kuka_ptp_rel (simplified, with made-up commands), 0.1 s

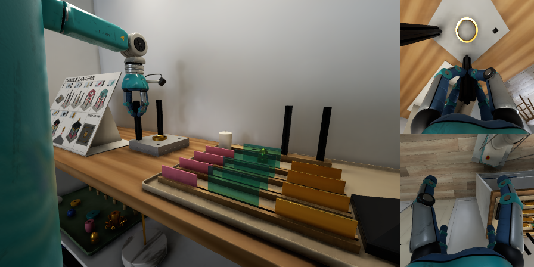R joints 107 78 -68 120 121 -99 10, 352 -248 1051, 0 0 -100, 50 86 0, 126, tips 0 -73 123, 72 0 123, 0 72 123, -72 0 123. L joints 83 108 -91 76 -70 84 -91, 350 684 925, -1 0 -100, 27 -96 0, 8, tips 0 10 122, 11 0 121, 0 -11 122, -11 0 122. Torso joints 342. Base. Head 51 12. Camera 135 71 986, 61 76 -21, 78 -63 0

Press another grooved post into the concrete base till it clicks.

L: GRIP(0.0)
L: SET_thumb({thumb_x 1.0, thumb_y -1.1, thumb_z -1.1})
L: SET_index({index_x 0.0, index_y 0.0, index_z -1.1})
L: SET_ring({ring_x 0.2, ring_y 0.0, ring_z 1.6})
